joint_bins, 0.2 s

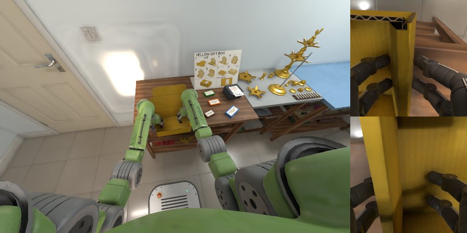R joints -5 3 55 40 40 -116 -48, 569 -152 798, 5 2 -100, -4 100 2, 48, tips 18 -32 147, 18 32 147, -18 32 146, -18 -32 147. L joints -15 -5 49 62 43 -119 -32, 536 61 811, 15 -10 -98, -4 99 -11, 29, tips 19 13 147, 18 -32 147, -18 -30 147, -18 12 147. Torso joints 686. Base. Head -8 55. Camera 102 -10 1523, 57 -8 -82, -14 -99 0

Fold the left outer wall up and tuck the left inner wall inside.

128 128 128 128 128 128 128 109 128 128 128 128 128 128 128 128 128 128 128 128 128 128 128 128 128 128 128 40 128 124 127 128 130 127 128 130 127 128 127 127 128 128 128 128 128 128
